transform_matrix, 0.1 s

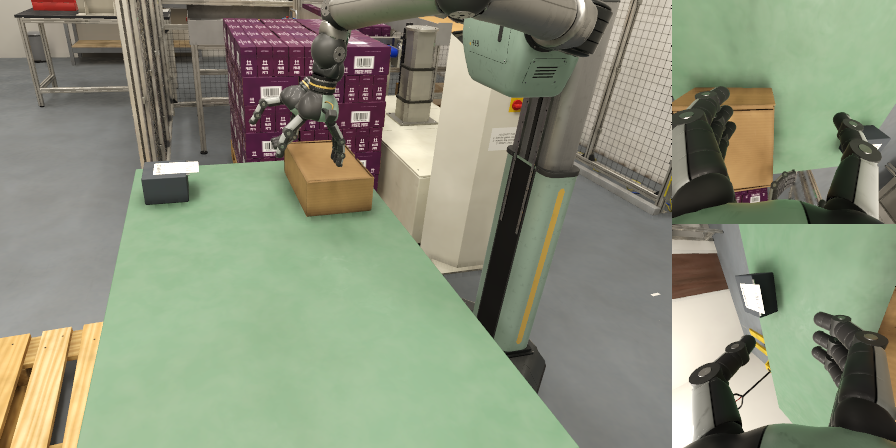R 693 -98 167, 73 2 -68, -68 0 -74, 67, tips 0 -43 145, 23 42 147, 0 42 147, -23 42 147. L 619 123 180, 17 1 -99, 99 2 17, 120, tips 0 69 145, 23 -68 146, 0 -68 147, -23 -67 146. Base. Camera 838 1181 587, -23 -85 -48, -97 24 4
right matrix: 0.019 -0.678 0.735 0.693 -1.000 -0.003 0.023 -0.098 -0.014 -0.735 -0.678 0.167; gripper: 0.067; thumb: 0.000 -0.043 0.145; index: 0.023 0.042 0.147; middle: 0.000 0.042 0.147; ring: -0.023 0.042 0.147
left matrix: -0.023 0.986 0.166 0.619 1.000 0.022 0.011 0.123 0.007 0.166 -0.986 0.180; gripper: 0.120; thumb: 0.000 0.069 0.145; index: 0.023 -0.068 0.146; middle: 0.000 -0.068 0.147; ring: -0.023 -0.067 0.146
base: 0.000 0.000 0.000

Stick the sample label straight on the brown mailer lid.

right matrix: 0.020 -0.653 0.757 0.713 -1.000 0.001 0.026 -0.098 -0.018 -0.757 -0.653 0.158; gripper: 0.049; thumb: 0.000 -0.035 0.145; index: 0.023 0.030 0.147; middle: 0.000 0.030 0.147; ring: -0.023 0.030 0.147
left matrix: -0.023 0.986 0.167 0.619 1.000 0.022 0.010 0.123 0.007 0.167 -0.986 0.180; middle: 0.000 -0.068 0.146; ring: -0.023 -0.068 0.146
